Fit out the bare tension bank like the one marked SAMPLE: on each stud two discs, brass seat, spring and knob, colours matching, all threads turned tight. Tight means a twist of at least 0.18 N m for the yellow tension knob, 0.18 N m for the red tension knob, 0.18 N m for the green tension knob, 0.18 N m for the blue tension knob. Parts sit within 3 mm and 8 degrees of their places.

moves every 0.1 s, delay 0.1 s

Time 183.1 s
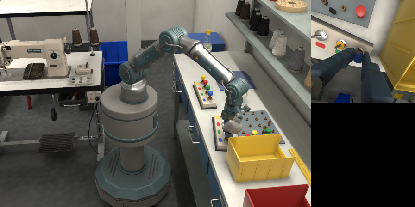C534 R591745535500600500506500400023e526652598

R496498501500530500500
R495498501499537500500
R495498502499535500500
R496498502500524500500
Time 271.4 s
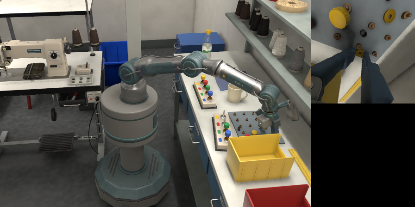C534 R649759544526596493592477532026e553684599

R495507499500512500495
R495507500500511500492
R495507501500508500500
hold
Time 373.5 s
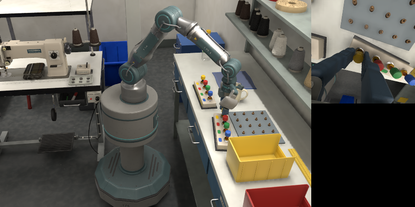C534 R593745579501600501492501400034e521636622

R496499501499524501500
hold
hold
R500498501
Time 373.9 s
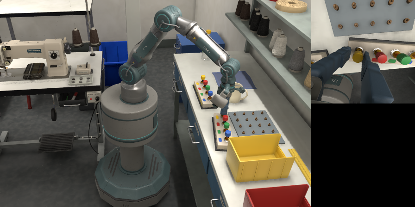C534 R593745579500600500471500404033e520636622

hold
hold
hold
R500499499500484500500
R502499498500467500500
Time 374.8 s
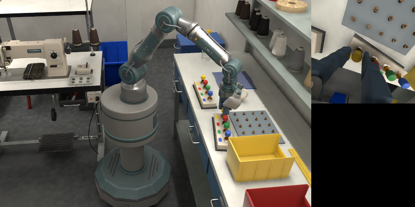C534 R595745579500600500543500410033e522637621

R505499507500439500500
R503499508500439500500
R501498508500440500500
R500498509501440500500
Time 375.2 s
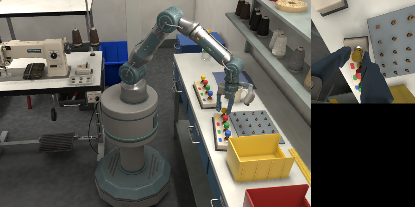C534 R597745581500600500597500476033e523637623

R498498509501440500500
R497499508500440500500
R495499508500440500500
R494499507500440501500
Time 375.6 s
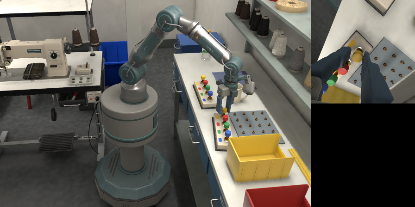C534 R597745584500600500581500559033e522636624

R493498505500440501500
R492498503501440500500
R491499502501440500500
R491499500500440501500
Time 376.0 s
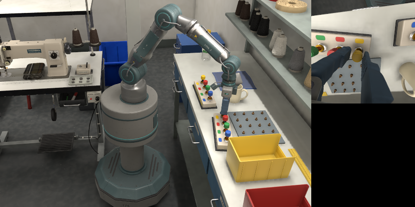C534 R594745586500600500507500600033e520634625

R491499499500440501500
R492498497500440501500
R493498495500440500500
R495498494500440500500
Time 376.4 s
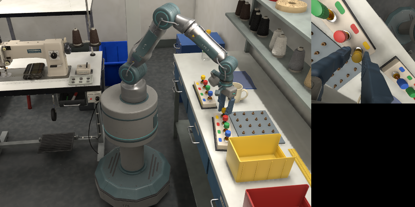C534 R591745585500600500428500569033e518633625

R496499493500440501500
R498499493500440501500
R500499493500440501500
R501498494500441500481
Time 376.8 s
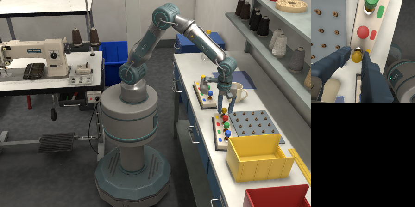C534 R590745582500600500401500489033e518634623

R503499496500448500500
R504499499500459500500
R503499500500476500500
hold
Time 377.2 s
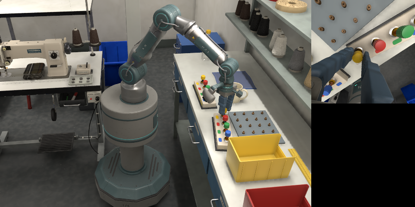C534 R592745580500600500430500428024e520635622

hold
hold
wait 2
R497498502500516500500
R496498504499533500500
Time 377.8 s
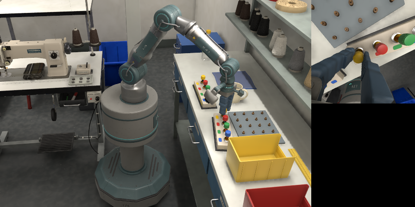C534 R592745580500600500431500427024e519635623

R496498505499548499500
R497498507500556499500
R498498507500560500500
R499498507500561499500
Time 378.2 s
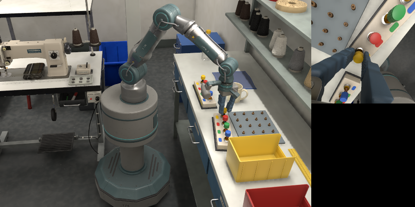C534 R591745582500600499401500490024e519634624

R501498507500561499500
R502498507500560499500
R504498506500560499500
R505498505500560499500
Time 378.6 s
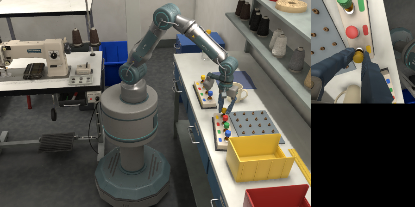C534 R591745584499600500429500570024e519634625

R506498503499560499500
R506498502499560499500
R506498500499560499500
R506498499499560499500
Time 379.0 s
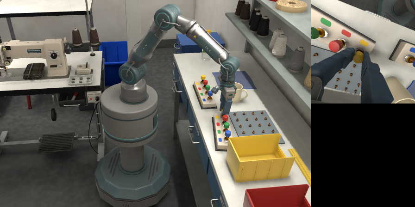C534 R594745585499600501508499600024e521635624

R506498497498560499500
R505498496498560499500
R504498495498560499500
R502498494498560500500
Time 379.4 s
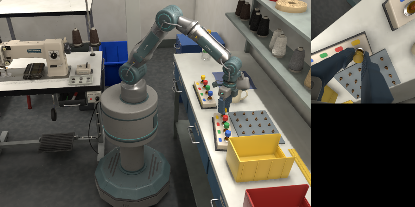C534 R596745584500600501582500557024e522636623

R501498493499560500500
R499498493499560500500
R498498493498560500500
R496498494499560500500
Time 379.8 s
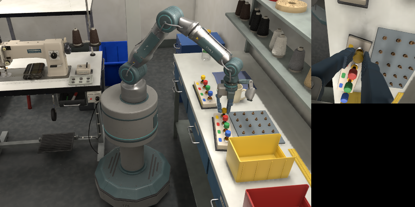C534 R597745582500600501597500474024e523637622

R495498494499560500500
R494498495499561500500
R493498497499560500500
R492498498499559500510
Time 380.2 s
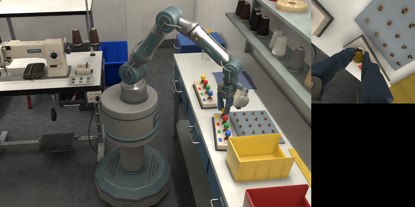C534 R595745580500600501541500409024e522636622

R493498499499552500500
R494498500499541501500
R496498500499523501500
R498499501499509500500
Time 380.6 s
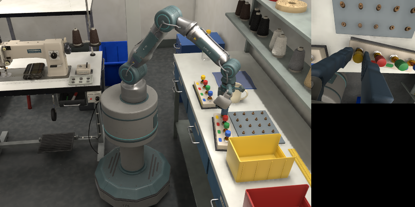C534 R593745579500600500474500403034e521636622

hold
hold
R499498501500499500500
hold
